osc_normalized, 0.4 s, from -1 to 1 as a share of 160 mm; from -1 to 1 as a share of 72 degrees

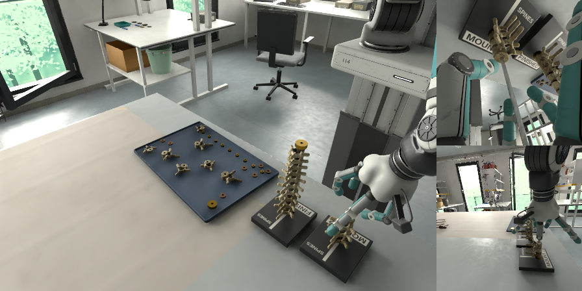R 523 271 161, -5 -39 -92, -11 -91 40, 54, tips 0 -35 146, 105 -34 136, 21 28 146, -21 29 147, -112 -37 129. Base. Camera 1010 463 626, -45 -68 -59, -83 56 -2

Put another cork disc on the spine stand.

[0.003, 0.001, 0.092, 0.221, -0.030, 0.001, 0.31, 0.000, 0.000, 0.000, 0.000, 0.000, 0.000, 0.000, 0.000, 0.000, 0.000, 0.000, 0.000, 0.000, 0.000, 0.000, 0.000, 0.000, 0.000]
